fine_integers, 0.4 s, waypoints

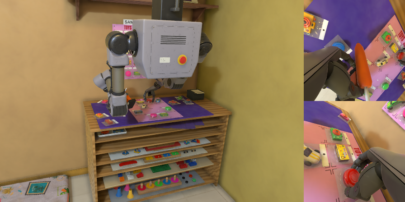R 638 -171 763, 0 0 -100, 70 71 0, 45, tips 15 17 125, 23 78 125, 5 77 125, -12 43 55, -28 40 51. L 431 89 872, -8 -97 -22, -25 -20 95, 28, tips 15 -17 124, 23 -75 126, 5 -45 63, -12 -43 55, -28 -40 50. Base. Camera -996 446 1357, 88 -35 -32, -35 -94 4
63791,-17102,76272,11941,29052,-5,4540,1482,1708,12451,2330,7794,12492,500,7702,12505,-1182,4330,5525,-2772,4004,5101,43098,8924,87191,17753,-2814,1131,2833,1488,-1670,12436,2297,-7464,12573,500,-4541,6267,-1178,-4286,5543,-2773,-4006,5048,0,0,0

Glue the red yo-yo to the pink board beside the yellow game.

63825,-17079,76278,11936,29046,6,5404,1472,1229,12450,2335,8201,12519,500,8087,12506,-1173,4285,5626,-2761,3958,5198,43127,8941,87242,17745,-2799,1115,1366,1769,-2827,12258,2095,-6044,12267,500,-4543,6259,-1176,-4289,5536,-2772,-4009,5042,-3,-8,0
